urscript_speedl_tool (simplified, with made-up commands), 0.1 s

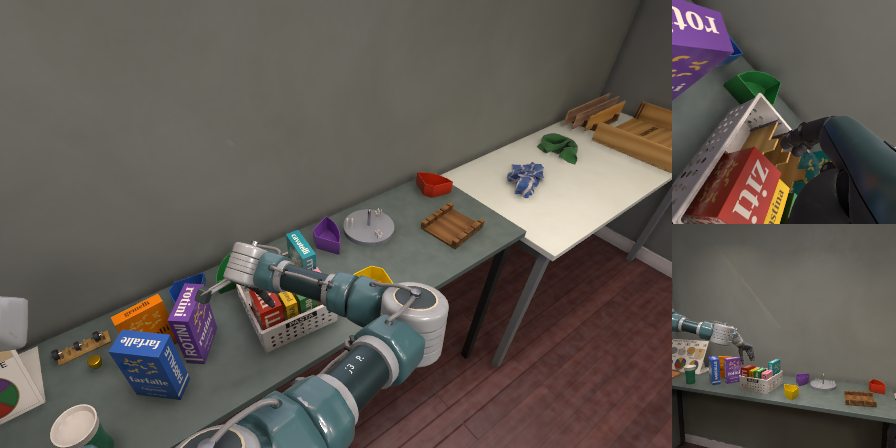R -181 734 636, 26 96 14, -48 0 88, 90, tips 15 -6 124, 24 99 126, 6 100 126, -10 40 66, -21 39 59. Base. Camera 921, -1 65 76, 100 1 0

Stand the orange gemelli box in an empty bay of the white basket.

speedl(in_tool([0.043, 0.021, -0.034, -0.07, -0.10, -0.07]), a=5)
rq_move(71)
set_thumb([0.001, 0.051, 0.001])
set_index([0.000, -0.037, 0.000])
set_middle([0.000, -0.043, 0.000])
set_ring([0.000, 0.000, 0.000])
set_little([0.000, 0.000, 0.000])
set_base([0.000, 0.000, 0.00])
